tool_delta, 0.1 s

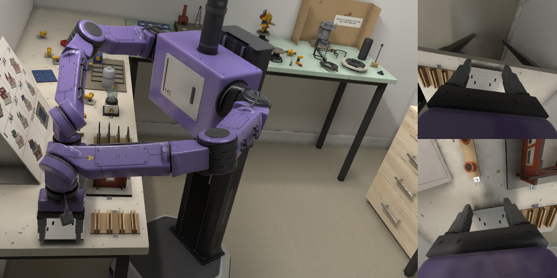R -237 805 949, 0 100 0, 98 0 20, 70. L -200 804 764, 0 100 0, -98 0 -20, 70. Base. Camera 863, 10 53 84, 98 -19 0

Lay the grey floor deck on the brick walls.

R500500503500500500500 L500500503500500500500 B500500500
